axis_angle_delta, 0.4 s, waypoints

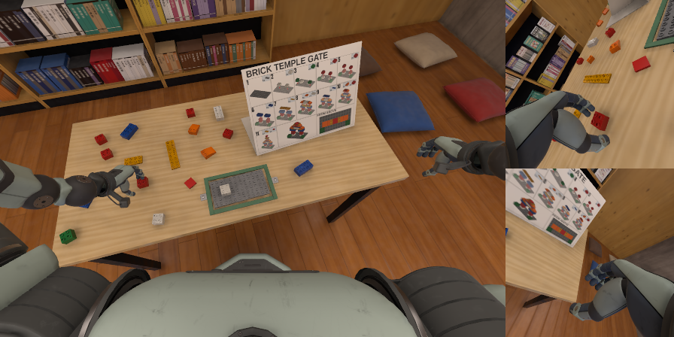R 388 -439 938, 0 0 -100, 98 -18 0, 44, tips 13 11 104, 18 67 105, 3 68 105, -10 68 102. L 395 371 785, -1 0 -100, -99 14 1, 44, tips 13 -11 104, 19 -68 105, 6 -67 105, -8 -33 55. Base. Head 0 62. Camera 115 1 1424, 47 0 -88, 0 -100 0

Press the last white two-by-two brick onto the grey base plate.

right position: 0.0 -0.1 -0.1; rotation: 0.71 0.59 0.38 0.1; gripper: 4.5; thumb: 0.0 0.0 0.0; index: 0.0 0.0 0.0; middle: 0.0 0.0 0.0; ring: 0.0 0.0 0.0
left position: 0.0 -0.1 0.0; gripper: 4.4; thumb: 0.0 0.0 0.1; index: 0.0 0.0 0.0; middle: 0.0 0.0 0.0; ring: 0.0 0.0 0.0
base: 0.1 -10.2 9.3
